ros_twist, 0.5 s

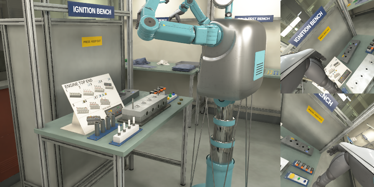R 498 -195 564, 1 0 -100, 100 0 1, 96, tips 15 -12 123, 24 105 124, 6 106 125. L 413 263 569, 1 0 -100, -100 0 -1, 72, tips 15 12 123, 16 -106 124, 6 -44 75. Base. Camera -552 1474 572, 61 -75 -25, -77 -63 0

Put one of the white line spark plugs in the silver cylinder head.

right_twist: {linear: {x: 0.000, y: 0.000, z: 0.000}, angular: {x: 0.00, y: 0.00, z: 0.00}}
right_gripper: {position: 0.096}
right_thumb: {thumb_x: 0.000, thumb_y: 0.000, thumb_z: 0.000}
right_index: {index_x: 0.000, index_y: 0.000, index_z: 0.000}
right_middle: {middle_x: 0.000, middle_y: 0.000, middle_z: 0.000}
left_twist: {linear: {x: 0.000, y: 0.001, z: 0.001}, angular: {x: 0.00, y: 0.01, z: 0.00}}
left_gripper: {position: 0.072}
left_thumb: {thumb_x: 0.000, thumb_y: 0.000, thumb_z: 0.000}
left_index: {index_x: 0.000, index_y: 0.000, index_z: 0.000}
left_middle: {middle_x: 0.000, middle_y: 0.000, middle_z: 0.000}
cmd_vel: {linear: {x: 0.207, y: 0.103}, angular: {z: 0.320}}
